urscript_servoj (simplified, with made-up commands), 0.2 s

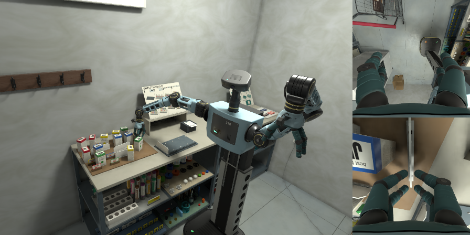R joints 95 92 -122 62 -77 67 -50, 305 -689 78, 0 0 -100, -96 -29 0, 11, tips 19 -14 131, 19 14 131, -19 14 131, -19 -14 131. L joints 5 143 8 71 -39 116 -95, 341 437 582, 0 0 -100, 0 -100 0, 112, tips 19 66 131, 19 -66 131, -19 -66 131, -19 66 131. Torso joints 789. Base. Camera 1095 717 969, -59 -70 -40, -78 62 6
right: servoj([1.6660, 1.6127, -2.1311, 1.0761, -1.3370, 1.1620, -0.8758])
right: rq_move(229)
right: set_thumb([0.019, -0.014, 0.131])
right: set_index([0.019, 0.014, 0.131])
right: set_middle([-0.019, 0.014, 0.131])
right: set_ring([-0.019, -0.014, 0.131])
left: servoj([0.0908, 2.5034, 0.1473, 1.2351, -0.6873, 2.0160, -1.6642])
left: rq_move(0)
left: set_thumb([0.019, 0.066, 0.131])
left: set_index([0.019, -0.066, 0.131])
left: set_middle([-0.019, -0.066, 0.131])
left: set_ring([-0.019, 0.066, 0.131])
set_torso([0.789])
set_base([0.000, 0.000, 0.0000])

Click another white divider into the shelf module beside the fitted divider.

right: servoj([1.6087, 1.5552, -2.1825, 1.0150, -1.2395, 1.0899, -0.9209])
right: rq_move(226)
right: set_index([0.019, 0.015, 0.131])
right: set_middle([-0.019, 0.015, 0.131])
right: set_ring([-0.019, -0.015, 0.131])
